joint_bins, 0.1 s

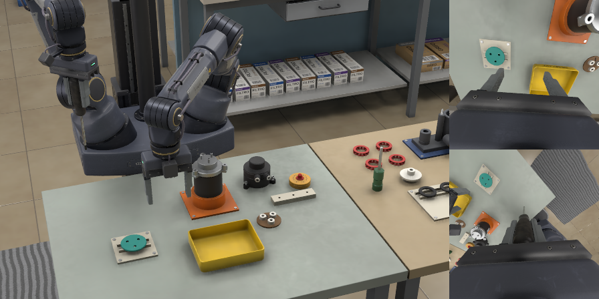R joints 46 -8 55 97 -13 90 -129, 338 -234 326, 0 0 -100, -67 -74 0, 29. L joints -27 58 11 60 -26 77 43, 538 -67 139, 0 0 -100, 0 100 0, 84. Torso joints 529. Base. Camera 1968 -352 1146, -82 24 -52, 30 95 -2

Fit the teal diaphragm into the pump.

128 128 128 128 128 128 128 43 124 138 127 121 128 125 132 195 128 128 128 128
